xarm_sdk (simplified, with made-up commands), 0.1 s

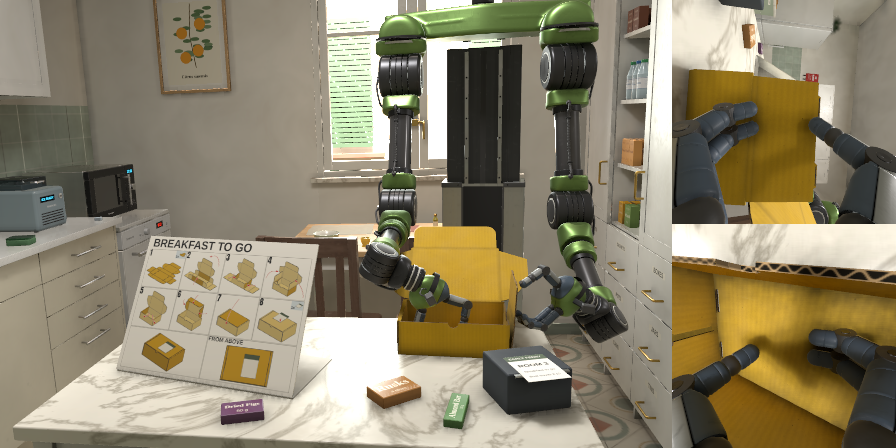R 516 -43 878, 5 44 -90, 30 -86 -40, 48, tips 0 -33 130, 12 32 131, -12 31 130. L 512 106 975, 54 -84 5, -3 4 100, 53, tips 0 35 136, 12 -35 138, -12 -34 139. Base. Camera 1798 74 1381, -94 -28 -18, -27 96 -4
right.set_servo_cartesian([515.6, -43.1, 877.8, -155.8, -10.0, 14.7])
right.set_gripper_position(321)
right.move_thumb(0.0, -33.5, 129.8)
right.move_index(11.5, 32.0, 130.7)
right.move_middle(-11.5, 30.6, 130.4)
left.set_servo_cartesian([511.8, 106.4, 975.2, 87.0, 0.0, 32.5])
left.set_gripper_position(355)
left.move_thumb(0.0, 34.8, 136.2)
left.move_index(11.5, -35.4, 138.5)
left.move_middle(-11.5, -34.4, 138.6)
base.move(0.0, 0.0, 0.0)

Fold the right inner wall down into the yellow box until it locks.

right.set_servo_cartesian([514.9, -42.5, 871.6, -151.3, -10.8, 14.1])
right.set_gripper_position(379)
right.move_thumb(0.0, -33.3, 129.8)
right.move_index(11.5, 32.1, 131.2)
right.move_middle(-11.5, 47.9, 136.1)
left.set_servo_cartesian([516.1, 101.8, 970.7, 89.5, -0.1, 31.2])
left.set_gripper_position(296)
left.move_thumb(0.0, 29.6, 132.8)
left.move_index(11.5, -31.3, 135.7)
left.move_middle(-11.5, -31.8, 136.0)
base.move(0.1, 0.2, 0.0)
